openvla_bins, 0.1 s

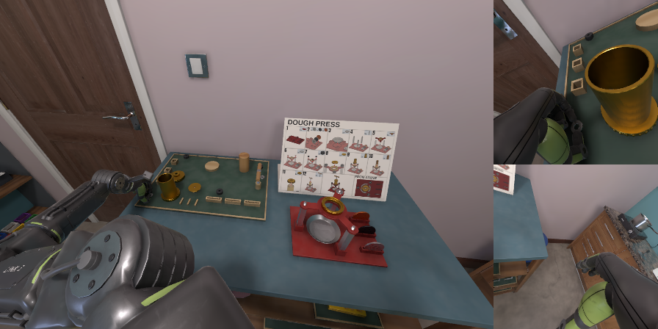R 498 292 152, 0 79 62, 77 -39 50, 96, tips 15 -12 123, 21 106 124, 4 106 125, -13 107 122, -28 104 102. L -393 129 765, 13 75 64, 21 62 -76, 8, tips 17 -30 105, 18 -61 107, 6 -44 73, -10 -40 65, -22 -39 59. Base. Head 51 38. Camera 575, 0 -79 -62

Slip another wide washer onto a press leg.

128 128 128 128 128 128 255 128 128 128 128 128 128 128 128 128 128 128 128 128 128 128 128 128 128 128 128 128 7 128 128 128 128 128 128 128 128 128 128 128 128 128 128 128 128 128 128 128 128
